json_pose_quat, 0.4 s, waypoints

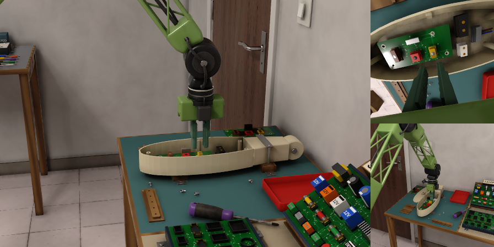R 851 -69 881, 0 2 -100, 100 3 0, 19. Base. Camera 583 -1248 1414, 18 92 -36, 98 -19 0
{"arm": {"position": [0.851, -0.069, 0.881], "rotation": [0.007, -0.697, -0.717, -0.005], "gripper": 0.019}, "base": [0.000, 0.000, 0.000]}

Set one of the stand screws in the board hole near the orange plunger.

{"arm": {"position": [0.923, -0.110, 0.879], "rotation": [0.002, -0.686, -0.728, -0.004], "gripper": 0.014}}
